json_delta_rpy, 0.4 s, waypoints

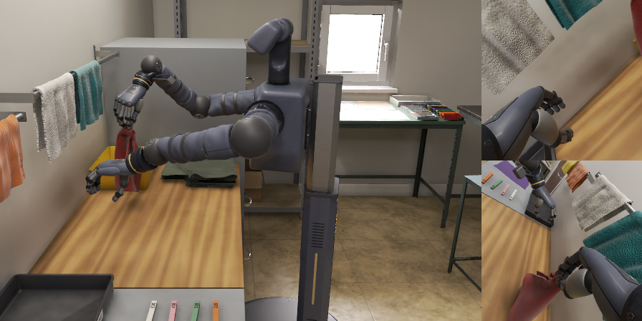R 538 104 312, 17 4 -98, 21 98 8, 2, tips 14 41 123, 21 57 126, 4 58 126, -13 51 122, -28 52 109. L 472 414 199, 38 -1 -93, -93 2 -38, 44, tips 15 -17 124, 21 -76 125, 4 -77 126, -13 -77 122, -28 -79 109. Base. Camera -168 1533 731, 21 -92 -33, -98 -22 1

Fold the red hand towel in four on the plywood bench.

{"right": {"position": {"x": -7.9, "y": 59.6, "z": -2.3}, "rotation": {"roll": 3.2, "pitch": 0.6, "yaw": -7.0}, "grip": 0.00, "thumb": {"thumb_x": 4.5, "thumb_y": 23.9, "thumb_z": -11.0}, "index": {"index_x": -1.1, "index_y": -16.9, "index_z": -7.0}, "middle": {"middle_x": 0.7, "middle_y": -8.9, "middle_z": -4.1}, "ring": {"ring_x": 0.0, "ring_y": 0.6, "ring_z": -0.1}, "little": {"little_x": -0.1, "little_y": -0.1, "little_z": 0.0}}, "left": {"position": {"x": -8.4, "y": 33.6, "z": -5.0}, "thumb": {"thumb_x": 0.5, "thumb_y": -0.5, "thumb_z": 0.0}, "index": {"index_x": 0.0, "index_y": -0.1, "index_z": 0.0}, "middle": {"middle_x": 0.0, "middle_y": -0.1, "middle_z": 0.0}, "ring": {"ring_x": 0.0, "ring_y": 0.4, "ring_z": 0.0}, "little": {"little_x": 0.0, "little_y": -0.2, "little_z": 0.0}}}
